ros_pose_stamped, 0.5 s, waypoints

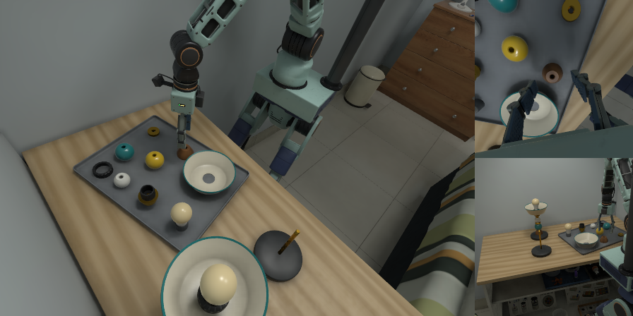R 456 -118 97, 1 -1 -100, -82 -57 0, 74. Camera 859 290 667, -59 -29 -75, -60 78 17
pose: {position: {x: 0.4560, y: -0.1176, z: 0.0973}, orientation: {x: 0.886, y: -0.463, z: 0.006, w: 0.002}}
gripper: {position: 0.0736}

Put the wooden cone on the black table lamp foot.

pose: {position: {x: 0.4584, y: -0.1100, z: 0.0928}, orientation: {x: 0.853, y: -0.521, z: 0.006, w: 0.003}}
